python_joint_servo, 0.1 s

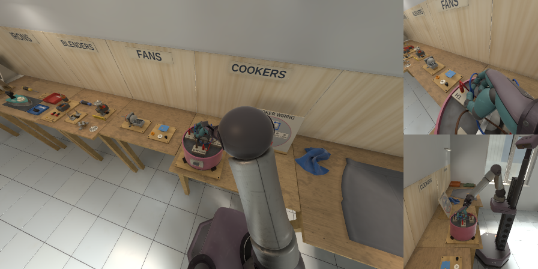R joints -56 40 -23 106 -62 -41 105, 425 447 185, -32 61 -73, 87 49 3, 0, tips 21 39 105, 19 59 109, 7 45 62, -10 42 56, -22 42 51. Torso joints 695. Base. Camera 9 190 794, 56 28 -78, 45 -89 0
arm.servo_j([-0.972, 0.706, -0.409, 1.847, -1.090, -0.719, 1.833])
arm.gripper.move(0.000)
arm.move_thumb(0.021, 0.039, 0.105)
arm.move_index(0.019, 0.059, 0.109)
arm.move_middle(0.007, 0.045, 0.062)
arm.move_ring(-0.010, 0.042, 0.056)
arm.move_little(-0.022, 0.042, 0.051)
torso.move(0.695)
base.move(0.000, 0.000, 0.000)

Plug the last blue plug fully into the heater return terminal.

arm.servo_j([-0.972, 0.715, -0.408, 1.863, -1.078, -0.722, 1.817])
arm.move_thumb(0.022, 0.062, 0.086)
arm.move_index(0.025, 0.031, 0.087)
arm.move_middle(0.007, 0.045, 0.063)
arm.move_little(-0.021, 0.041, 0.051)
